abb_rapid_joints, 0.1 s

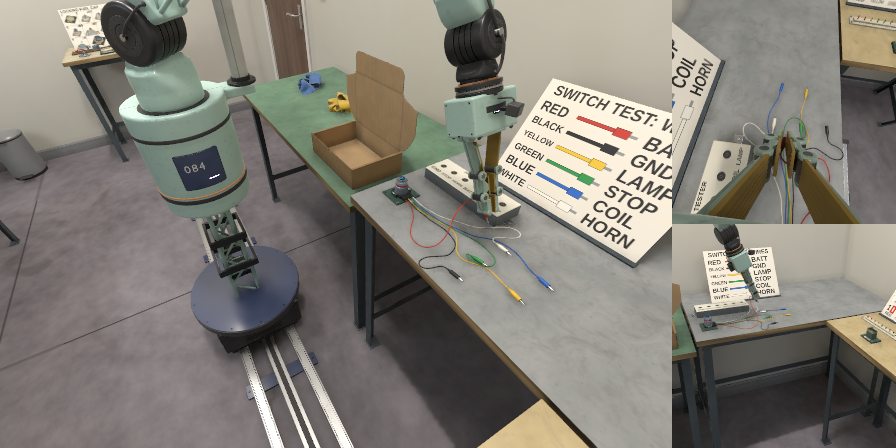R joints -45 50 105 -60 19 -79, 702 545 120, 38 0 -92, 0 -100 1, 8. Torso joints 272. Base. Camera 1082 -14 613, -68 31 -67, 47 88 -6
MoveAbsJ [-45.2,49.6,104.5,-59.6,18.7,-79.1], vmax, fine, tool0;
g_MoveTo 8.0;
Set_torso [271.7];
Set_base [0.0,0.0,0.0];

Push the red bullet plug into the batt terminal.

MoveAbsJ [-44.9,49.7,102.2,-41.6,19.4,-96.9], vmax, fine, tool0;
g_MoveTo 0.1;
Set_base [0.1,0.1,0.0];
